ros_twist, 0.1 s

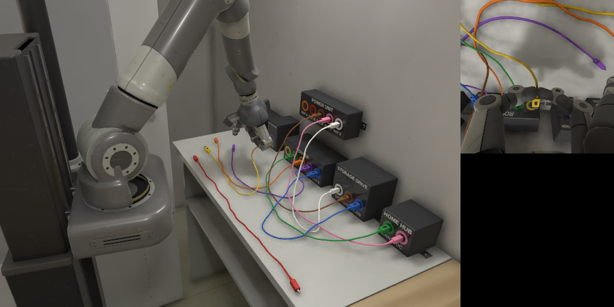R 504 358 82, 25 4 -97, -19 98 -1, 0, tips 0 -12 158, 30 126 156, 0 9 161, -30 126 156. Camera 123 -699 648, 22 85 -47, 97 -25 0

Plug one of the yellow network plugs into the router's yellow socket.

twist: {linear: {x: 0.057, y: -0.014, z: -0.106}, angular: {x: 0.00, y: 0.00, z: 0.00}}
gripper: {position: 0.000}
thumb: {thumb_x: 0.000, thumb_y: 0.000, thumb_z: 0.000}
index: {index_x: 0.000, index_y: 0.000, index_z: 0.000}
middle: {middle_x: 0.000, middle_y: 0.000, middle_z: 0.000}
ring: {ring_x: 0.000, ring_y: 0.000, ring_z: 0.000}
